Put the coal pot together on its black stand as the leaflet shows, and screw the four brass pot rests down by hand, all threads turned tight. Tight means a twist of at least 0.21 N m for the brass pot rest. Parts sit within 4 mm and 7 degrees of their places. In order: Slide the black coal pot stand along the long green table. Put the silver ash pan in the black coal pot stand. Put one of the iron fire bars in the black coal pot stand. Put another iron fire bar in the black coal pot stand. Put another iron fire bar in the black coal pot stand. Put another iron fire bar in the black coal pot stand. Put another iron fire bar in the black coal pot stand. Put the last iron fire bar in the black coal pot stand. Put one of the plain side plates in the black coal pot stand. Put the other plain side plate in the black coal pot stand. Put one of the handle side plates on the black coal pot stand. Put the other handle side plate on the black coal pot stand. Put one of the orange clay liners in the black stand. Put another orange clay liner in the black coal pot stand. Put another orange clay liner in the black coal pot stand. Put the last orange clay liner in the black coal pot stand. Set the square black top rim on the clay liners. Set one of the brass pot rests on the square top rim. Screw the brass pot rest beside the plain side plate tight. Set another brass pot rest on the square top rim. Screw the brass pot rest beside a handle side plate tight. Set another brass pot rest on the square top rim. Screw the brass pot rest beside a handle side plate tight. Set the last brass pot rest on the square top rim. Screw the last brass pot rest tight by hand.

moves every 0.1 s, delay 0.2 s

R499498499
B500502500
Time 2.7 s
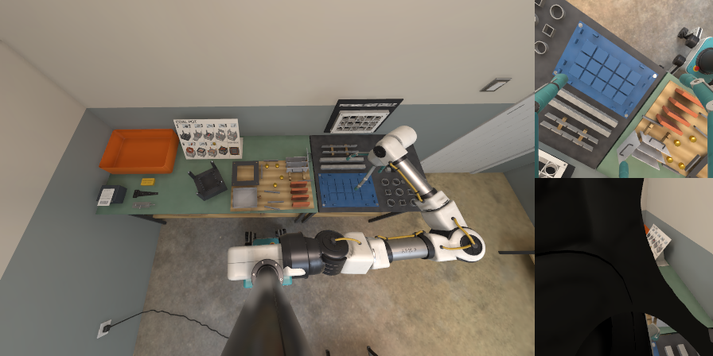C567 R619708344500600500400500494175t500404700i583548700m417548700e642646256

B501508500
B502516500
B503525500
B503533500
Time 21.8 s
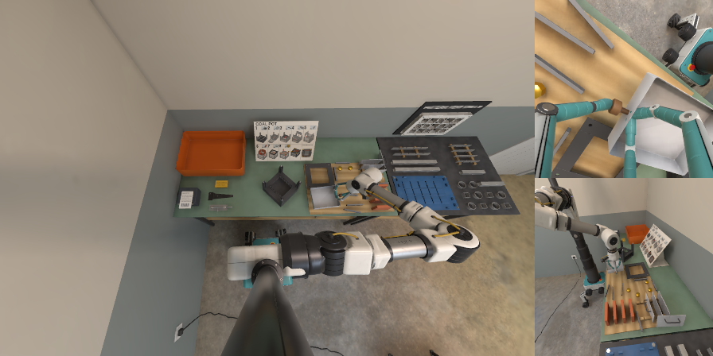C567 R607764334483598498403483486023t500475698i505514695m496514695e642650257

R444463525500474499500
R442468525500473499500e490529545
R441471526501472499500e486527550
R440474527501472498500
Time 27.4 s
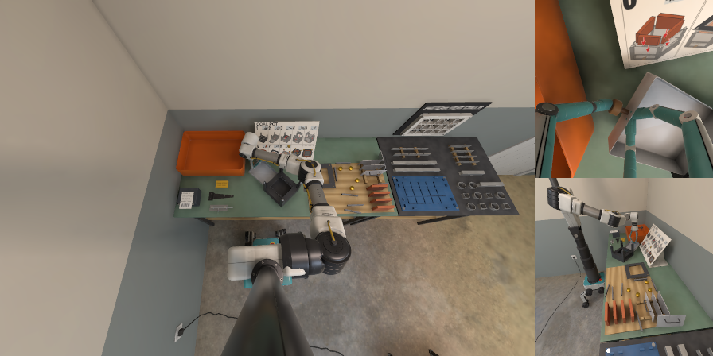C567 R476779392500600501575501434023t500475697i505514695m496514695e549692337

R505498494499501499500
R505498494
R505498495
R505498495
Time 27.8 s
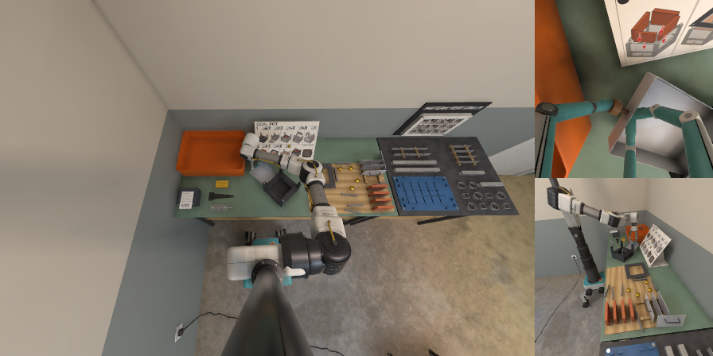C567 R478779391500600501574500433023t500475697i505514695m496514695e552692336

hold
hold
R500498498
hold
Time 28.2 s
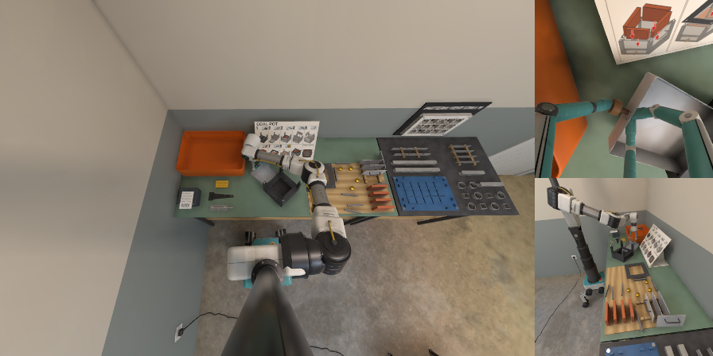C567 R480779390500600500574500433023t500475697i505514695m496514695e553692336

hold
hold
hold
R500499499
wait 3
R500498498
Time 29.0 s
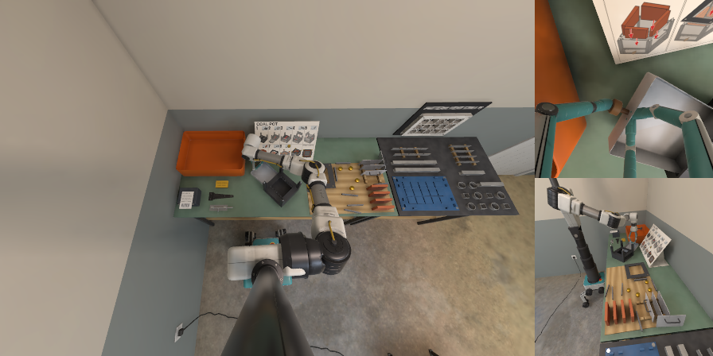C567 R480779390500600500574500433023t500475697i505514695m496514695e553692336

R502500497499501498500
R505503495498502496500
R510507493496503494500
R514510490494503492500
R516512489492504491500
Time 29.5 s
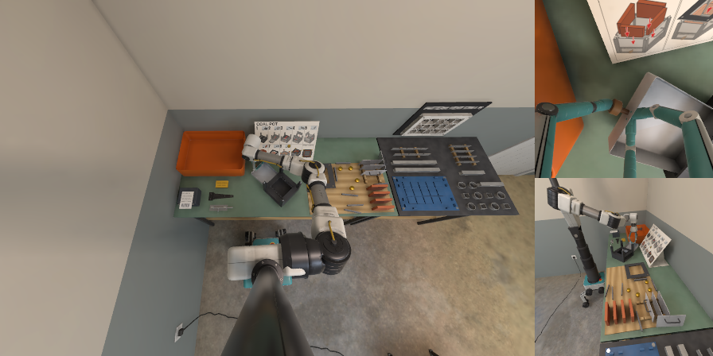C567 R482781389503600499573497432023t500475697i505514695m496514695e553693336

R517513488492504491500
R517512489492504491500
R517511488494504492500
R519507484
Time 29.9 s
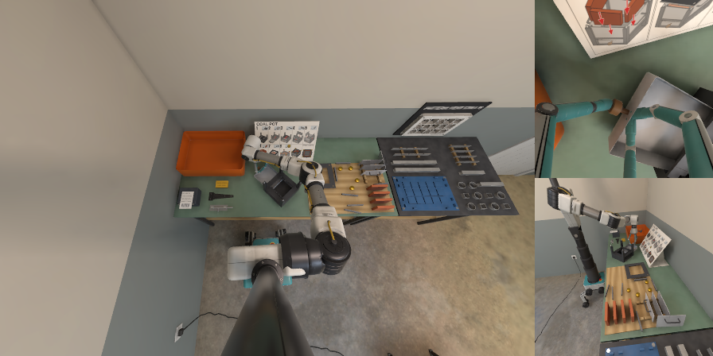C567 R488786385512599490569485429023t500475697i505514695m496514695e550694335

R521504479497501497500
R522501478
R520501479
R515501483
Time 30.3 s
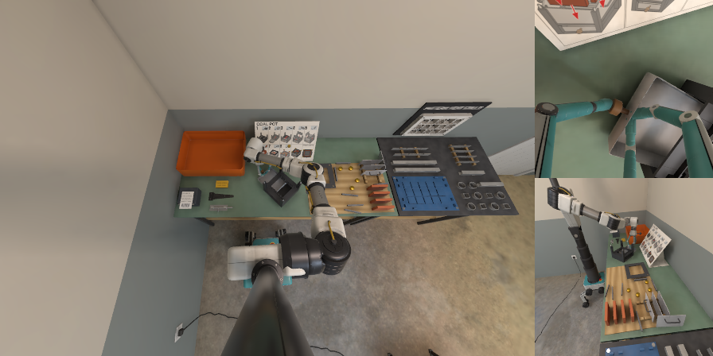C567 R495788379515598487567480429023t500475697i505514695m496514695e555696334

R511501487
R506500491
hold
hold
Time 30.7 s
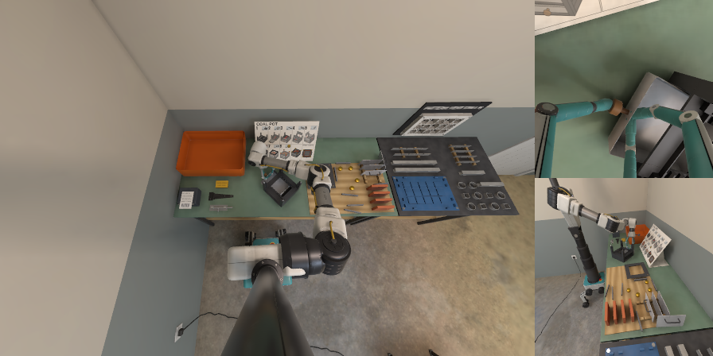C567 R499789375515598486567480429023t500475697i505514695m496514695e561697333

hold
hold
R499498499500500500500t500519495i486487493m513486493
Rt500499500i500500501m500500501
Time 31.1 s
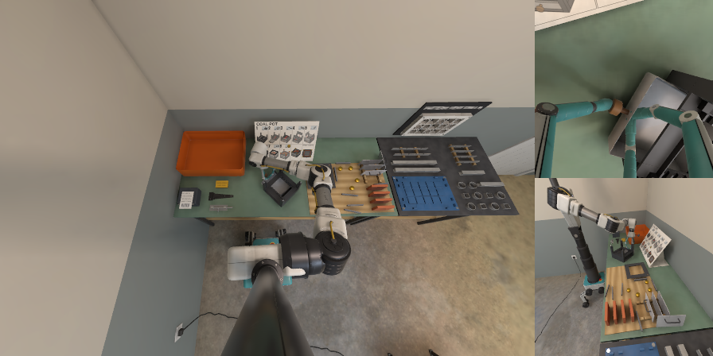C567 R499789374515598486567480429023t500475697i505514695m496514695e562697333

Ri501500500m499500500
R500498499500500499500t500499500i501500500m499500500
Rt500499500i501500499m499500499
R499497499t500499500i502501500m498501500
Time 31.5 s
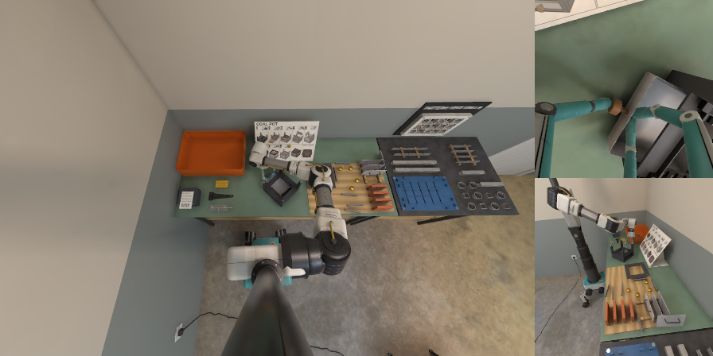C567 R499789375515598486567480429028t500472698i507515696m495515696e562697333

R499492499t500493501i515503502m485503502
R499486499t500492501i519502503m480502503
R499480500t500495501i515501503m484501503
R497477501t500502501i502496502m498495502e502487506
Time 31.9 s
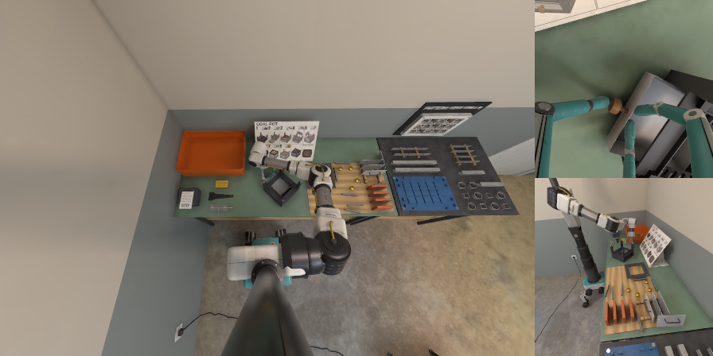C567 R499787375515598486567479429046t500465699i520517697m481517698e562696333

R493481506499500499500t500509500i493493501m507493501
R488488512498499499500t500512500i491493500m509493500
R485497515497499498500t500512500i490494500m510494500
R483502517497499498500t500512500i490494500m510494500
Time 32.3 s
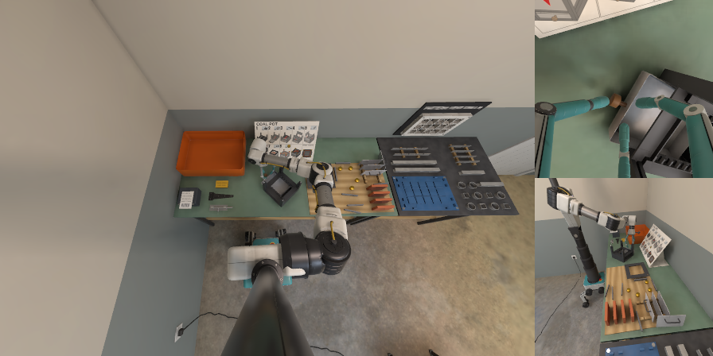C567 R498781377516598485567478429034t500473699i519511699m482511699e560693336

R485508515497499498500t500512500i492495500m504498500
R487512512498499499500t500506500i496498500m504497500
R492514507t500505500i498499500
R497514501t500503499i496498499m505497499
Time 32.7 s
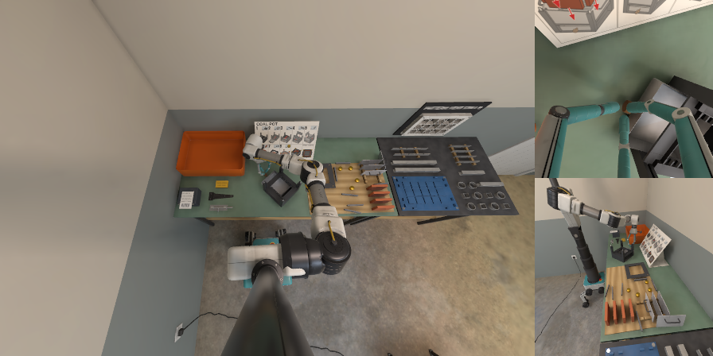C567 R493783382518597482567474431010t500488699i509505699m490506699e549692337

R503513496500500500500t500507497i490494496m509495496
R506510493t500504500i498499500m502499500
R509507489t500501501i498499501m502499501
R512503486t500502501
